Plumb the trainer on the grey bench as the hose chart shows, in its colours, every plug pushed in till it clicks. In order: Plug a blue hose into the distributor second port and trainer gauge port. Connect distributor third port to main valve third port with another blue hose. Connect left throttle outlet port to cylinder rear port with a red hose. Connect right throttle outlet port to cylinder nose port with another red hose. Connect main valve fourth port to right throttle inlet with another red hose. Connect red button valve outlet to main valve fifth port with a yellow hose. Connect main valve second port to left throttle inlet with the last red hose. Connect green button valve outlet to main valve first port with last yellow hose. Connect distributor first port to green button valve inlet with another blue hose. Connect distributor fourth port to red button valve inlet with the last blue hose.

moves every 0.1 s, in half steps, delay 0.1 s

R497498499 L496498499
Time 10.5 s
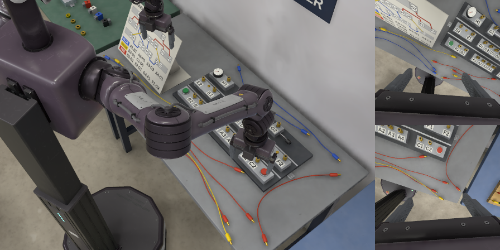C554 R534763400500600500588500452110e478663360 L456751527500600500588500452110e385645508

R497500499 L496502499
R496508499e505512503 L497508499e506514498
R496518499e505522503 L497518499e504524499
R497526499e505532503 L497526499e504532499
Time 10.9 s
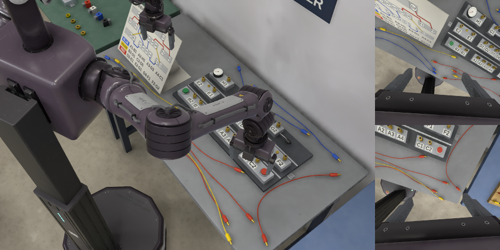C554 R534765400500600500588500452110e478664360 L456752527500600500588500452110e385646508

R497534499e505538503 L497534499e504538499
R496542499e505542503 L497544499e506546500
R496550499e508546504 L496550499e507550502
R497548499e507546502 L496548499e506548500
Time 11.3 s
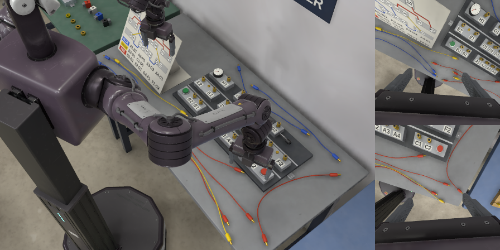C554 R534773400500600500588500452110e478672360 L456761527500600500588500452110e385654508

R497540499e505544503 L496542499e504544499
R497536499e505542503 L497538499e504544499
R496538499e505542503 L495538497e504544499
R496540499e505544503 L495540497e504544499
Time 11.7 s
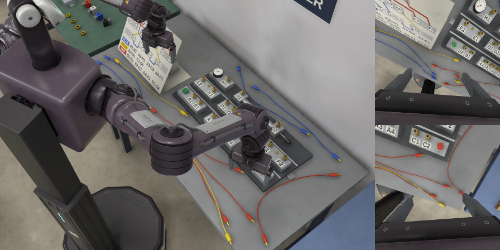C554 R534782400500600500588500452110e479681360 L456770527500600500588500452110e386664509

R497538499e505544503 L497538499e504544499
R498538501e505544503 L498538501e504544499
R498538501e505542503 L497538499e504544499
R497538499e505542503 L497540499e504544499
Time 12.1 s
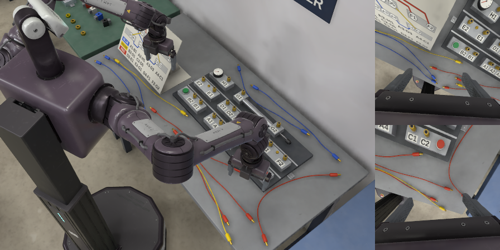C554 R534792400500600500588500452110e479690360 L456780527500600500588500452110e386673509

R497536499e503542501 L497538499e504544499
R496538499e503544501 L496540499e504544499
R496540499e504544501 L496540499e504544499
R497538499e505542503 L497538499e504542499
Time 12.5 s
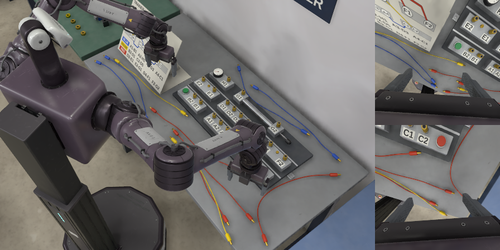C554 R534801400500600500588500452110e478699360 L456789527500600500588500452110e386682509

R497538499e505542503 L497536499e504542499
R497538499e505542503 L497538499e504544499
R497540499e505542503 L497540499e504544499
R497536499e503542501 L497538499e504542499
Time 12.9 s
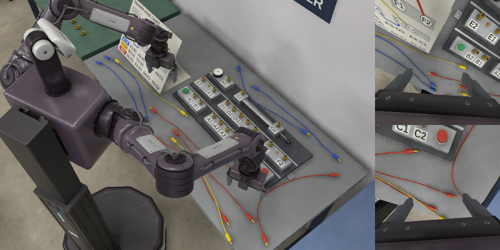C554 R534809400500600500588500452110e479708360 L456797527500600500588500452110e386691509

R497536499e503542501 L496536499e504542499
R498538501e505542503 L496538499e504544499
R496540499e505542503 L497540499e504546499
R497536499e503542501 L497538499e504544499
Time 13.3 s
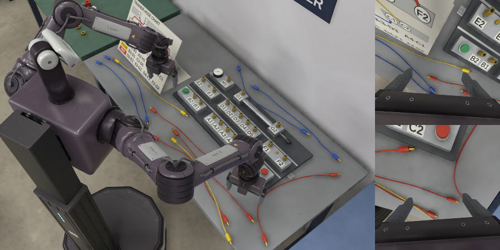C554 R534819400500600500588500452110e479717360 L456807527500600500588500452110e386699509

R497528499e500540500 L497530499e501538497
R497518499e501530502 L497518499e501528496
R497508499e503516501 L496508499e501516497
hold
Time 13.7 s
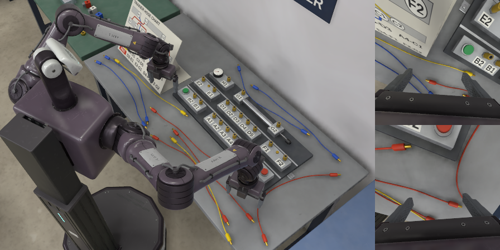C554 R534825399500600500588500452110e478725360 L456813527500600500588500452110e385707508

R498500501 L498500501
hold
hold
hold
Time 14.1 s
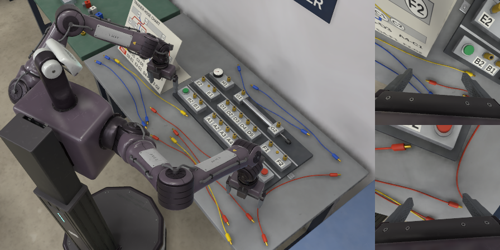C554 R534825400500600500588500452110e478725360 L456813527500600500588500452110e385707508

R496498499500460500475 L497500499500458500475
R496498499500422500460 L497500499500414500460
R497498499500408500460 L496500501500398500460e497528535
R498500501502408499460 L496498499502398499460e496534539
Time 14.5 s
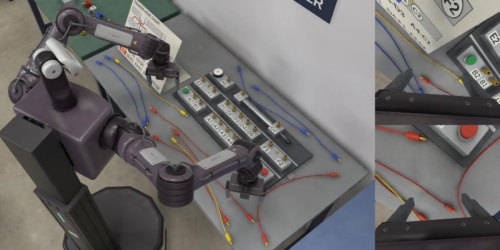C554 R534825399500600500599500487098e478724361 L456813527500600500600500491110e385709511

R498500501502408499460 L496498499502398499500
R497498499500414500460 L497498499500398500460
R497498499500446500468 L497500499500400500460
R497498499500480500500 L497500499500400500460
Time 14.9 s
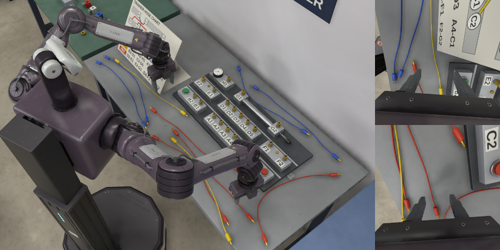C554 R534825400499600500587501550046e478719363 L456813527500600500577500563070e383716518

L497500499500398500460
L497500499500398500463
L497498499500398500500
L497498499502398499500e505522509
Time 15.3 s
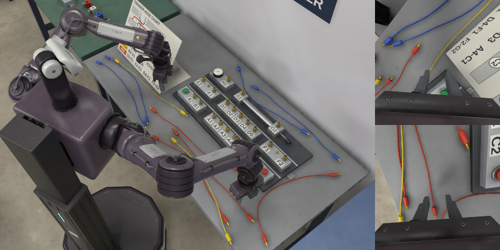C554 R534825400499600500585501553035e478719364 L456813527500600500511500599027e383721523

L497500499502398499500e506508500
L497500497500400500500e505500496
L497498499500400500500e505500496
L497498499500398500500e506504498
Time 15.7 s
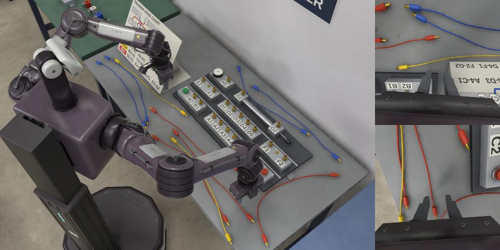C554 R534825399499600500585501553035e478719364 L456813527500600500439500579026e383724524

L497500499500398500500e504504499
L496500499500406500500e506504498
L496498499500440500500
hold
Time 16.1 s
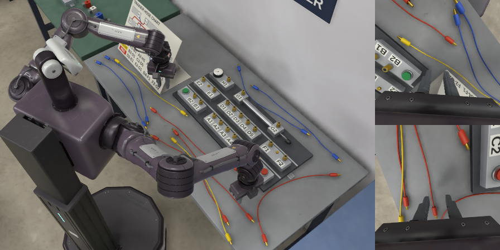C554 R534825400499600500585501553035e478719364 L456813527500600500402500520026e383724525

hold
hold
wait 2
R496498499 L495498497
hold
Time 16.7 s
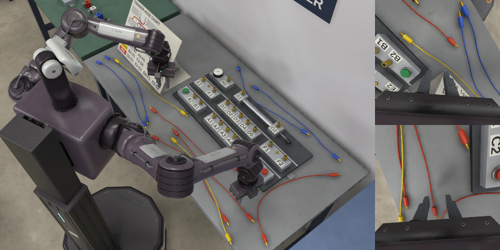C554 R534825400499600500585501553035e478719364 L456813527500600499401500516026e383724525

R496496499 L496498499
hold
R497498499
hold
R502496508503500497500
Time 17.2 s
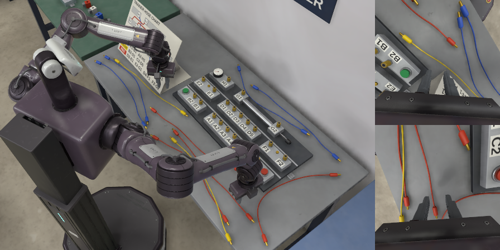C554 R533825400499600500585501553035e478719364 L456813527500600500401500517026e383724525

R511492528509502495500
R523484558515504495500e516502510
R534476592523504493500e523496520
R540466624531504492500e526498523
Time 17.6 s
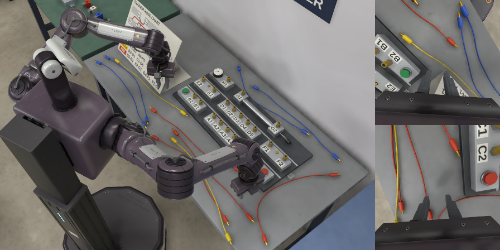C554 R537823406502600506586495551035e479719364 L456813526500600500401500517026e383724525

R539450651541504495500e529502524
R530434675548504499500e532502527
R515414695556502503500e535506531
R495396706560496510500e536508533
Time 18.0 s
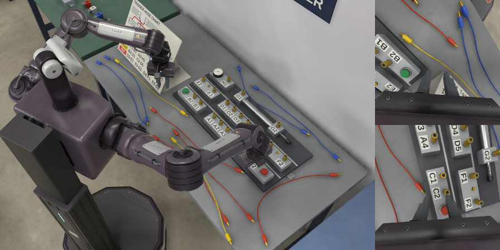C554 R545813438506594534587478545035e485718369 L456813527500600500401500517026e383724525

R471376707561490518500e538512534
R446358696561484525500e538516534
R426344673559480531500e536518533
R410336643555474535500e535522531
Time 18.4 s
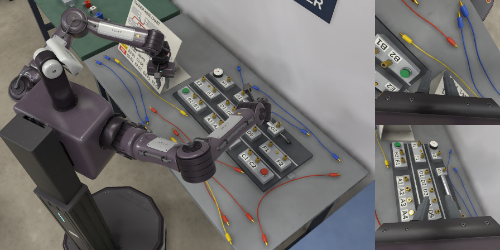C554 R542792478495574567588471539035e492720376 L456813527500600500401500517026e383724525

R399334611549468535500e535526529
R398336575542466533500e532528527
R405348544537466530500e529530524
R413362516531466526500e526530521
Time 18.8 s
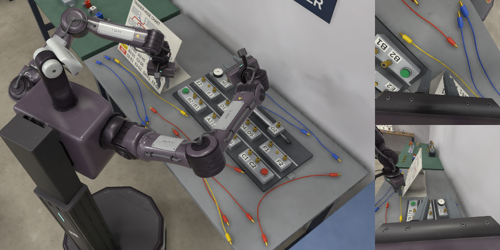C554 R520753508460536584584478549035e498724382 L456813527500600500401500517026e382724525

R427382494526468521500e523528518
R439402482520470517500e520526517
R452424476516476512500e517522513
R462444474513482508500e511518509
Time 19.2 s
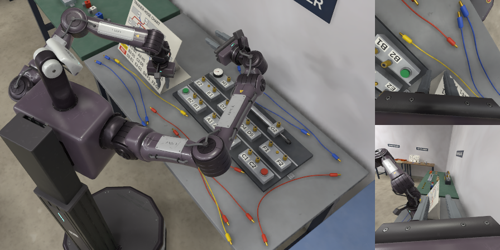C554 R506729510439514578576481563035e502729385 L456813527500600500401500517026e383724525

R474460479508486506500e510514511
R485476486505492503500
hold
R492496496
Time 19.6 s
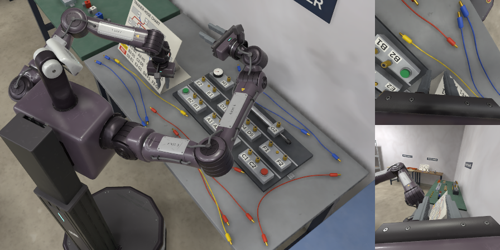C554 R500718506429505570568479570035e504731386 L456813527500600500401500517026e383724525

hold
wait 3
R495500497
hold
hold
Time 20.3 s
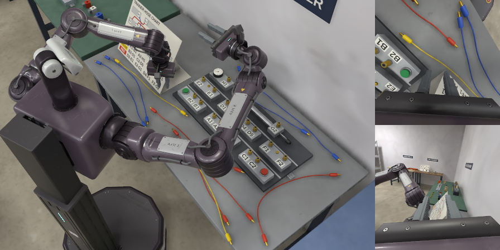C554 R499718505429504570568479570035e504732386 L456813527500600499401500517026e382724525

R508508480500500500491 L484494522504498501500
R524520465 L471488545506496500500
R527542460 L462482559511494501500
R522566463 L459480562513492502500
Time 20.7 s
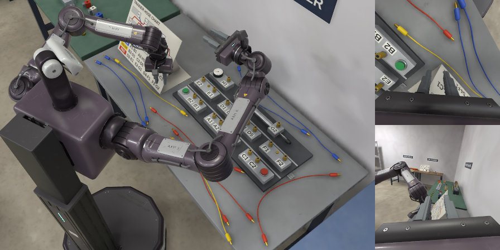C554 R503720502429504570568479570028e504734384 L453812532499600502401499515026e380723526

R517582467 L457478556515492501500e475468495
R516590472 L457472550515492499500e474460492
R513592477 L457468535515494499500
R512594484 L457470524513494502500
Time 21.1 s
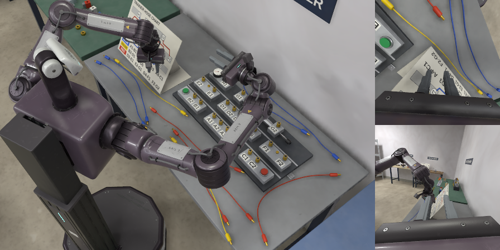C554 R508737495429504570568479570026e502737380 L444807544498599512400497509026e373717527

R510596497 L457472518513492502500
R507596508 L458472514513492500500
R501594516 L456470508511494501500
R494590521 L455470504509496501500e472470486
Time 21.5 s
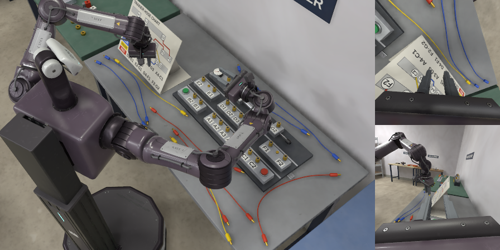C554 R511761495429504570568479570026e505741382 L435800549497597523400496503026e366712527

R490582522499500498500 L456472502509496501500e474464479
R491574518 L460474500508496499500e477472482
R493554511 L470482499504496501500
R497538505 L479488499
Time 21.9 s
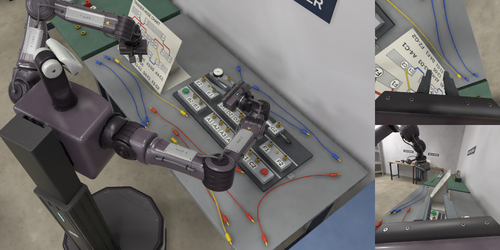C554 R510779500428504570568479571026e507751385 L426794550496596529400496499026e359705524

R497528505 L483490499
R492518502 L489492499502500499500
L494496500
hold
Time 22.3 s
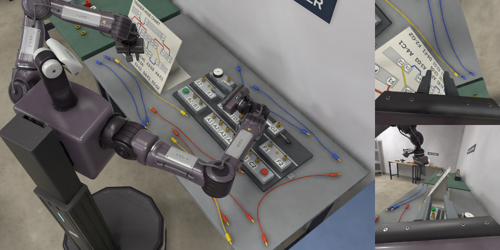C554 R510784501429504570568479570026e507760385 L424792550495595530400495499026e356703523

R494498494
hold
hold
hold
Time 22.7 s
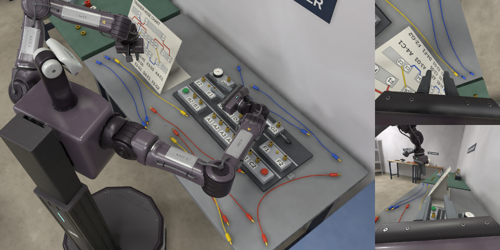C554 R510785501429504570568479570026e507760385 L424793550495595530400495499026e356703523

hold
B501499498
B507494489
R496498495 B517486474
B527476458
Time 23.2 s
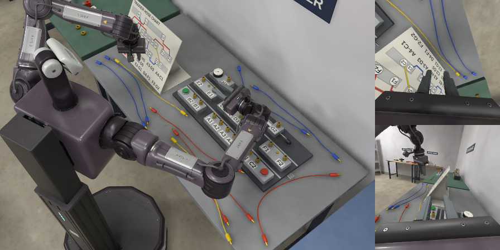C554 R512784499430505572569479569026e508760384 L427792550496595530400496501026e358703524

B535468446
B541463437
B543460432
B543459431
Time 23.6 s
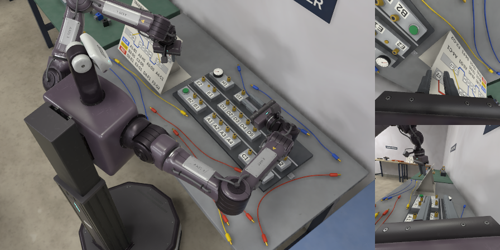C554 R544785482444504583580479556026e518760371 L470793547501595530402495518026e392704532

B541462435
B536467443
L492498501 B529473454
B520481467
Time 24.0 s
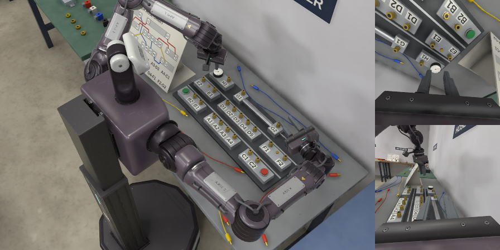C554 R575785457460504592589479540026e527760352 L513793534506595530407495536026e435703535

B510491483
hold
hold
hold
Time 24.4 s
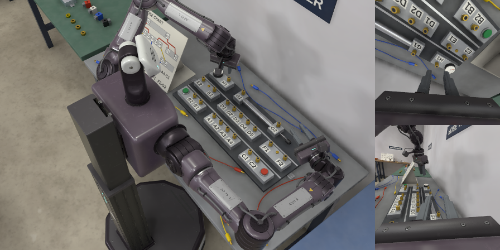C554 R580784450464504593591479536026e529760345 L522792530508595529409495540026e448703534

hold
hold
hold
hold
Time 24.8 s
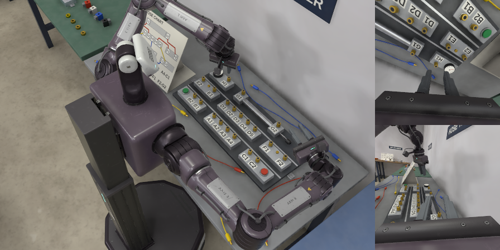C554 R580785450464504593591479536026e529760345 L522793530508595529409495540026e449703534

hold
hold
R495498497 L498500501
R499506504497500499500 L502504506502498499500
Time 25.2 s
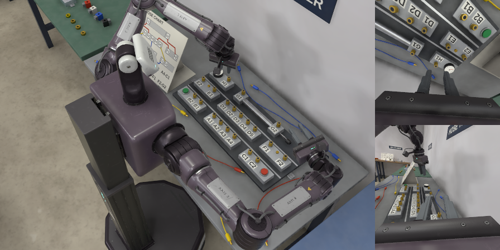C554 R580785450464504593591479536026e529760345 L522793530508595529409495540026e449703534

R499512515494500496500 L504510511
R496514520492500494500 L505512515502498499500
R497518522489498491500 L505512515503498497500
R498520520481498487500 L505512515505496496500
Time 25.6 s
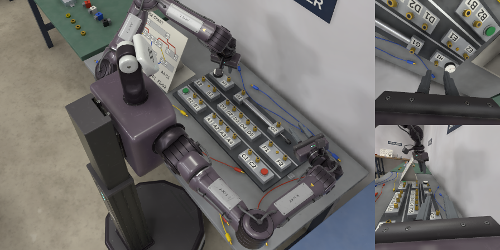C554 R581787453464508593590478537026e531763347 L523794532508595531408495539026e450704534

R499522517475500483500 L507514515506496498500
R501524515472500480500 L507516515508496498500
R503524516470498478500 L507516517508496498500
R505524515467498477500 L509516520507496496500
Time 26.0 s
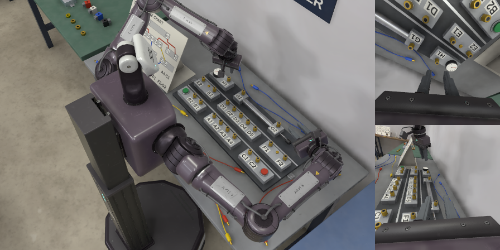C554 R582793458466531589587474542026e536764352 L525798535509593536407495536026e453706534

R505524515467498477500 L509518522507496496500
R505522515470498478500 L509518522508496498500
R508522512470500478500 L509516522508496498500
R511522509469500476500 L508514525508496498500
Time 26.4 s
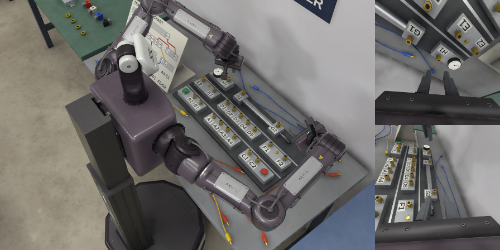C554 R584799461472556578581470550026e542764359 L528802540509591541406495533026e456708533

R509520510470498478500e522486537 L507514529507496496500
R509516510470498478500e524474536 L508514531507496496500
R511516509470500478500e522472535 L507510534508496498500
R511516509470500478500e523472539 L507506534508496498500
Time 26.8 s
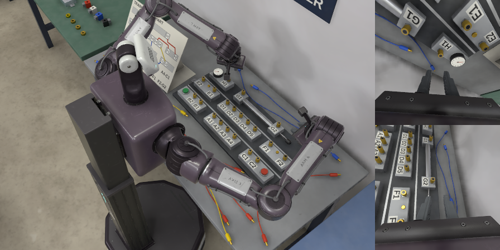C554 R587804463483576562576470558026e546761366 L531806547510588546404496529026e459711533

R511516507468500479500e522470543 L505504536507496496500
R513514506467500477500e522466543 L504502537507496496500
R513514508469500476500e517464547 L502502539508496498500
R514514510470498478500e517460551 L504500539508496498500
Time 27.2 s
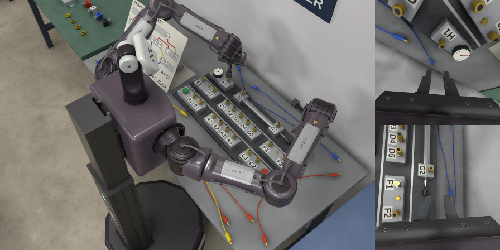C554 R590808464497591542571472565026e550754374 L532807555510585551404496526026e460713533

R514514510470498478500e515456558 L506502538508496498500
R514512510470500478500e512456561 L507502535509496495500
R514512512470500478500e509456566 L509504535509496495500
R515512514470500478500e506454576 L511508532508498498500e516524505
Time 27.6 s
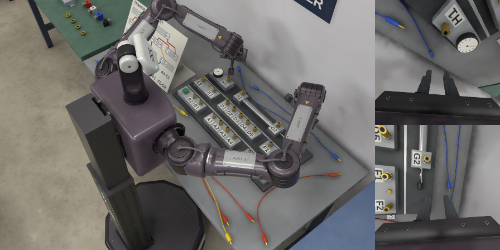C554 R594811466511597521566477572026e553745385 L534808563511582557403497523026e462715533

R516510516470498478500e500454584 L512510532508498498500e518534509
R515508520470498478500e494456592 L513516527507496496500
R514508523470500478500e487460603 L514520523507496496500
R514508523470500478500e481466609 L514522518508496498500e525540500
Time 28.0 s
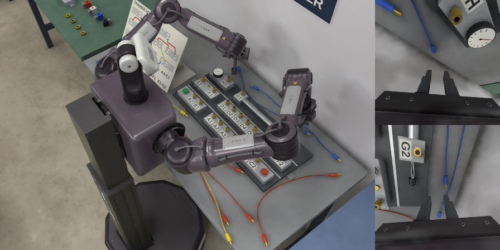C554 R598814471527596498562484577026e553735402 L538811569511578561402498520026e465720535

R514510523470498478500e472476614 L511524515508496498500e525546505
R512514523469498476500e468494615 L510526511508496498500e523544501
R509518522470498478500 L508528510507496496500e521542500
R506522517472500480500 L506528506507496496500e519542500
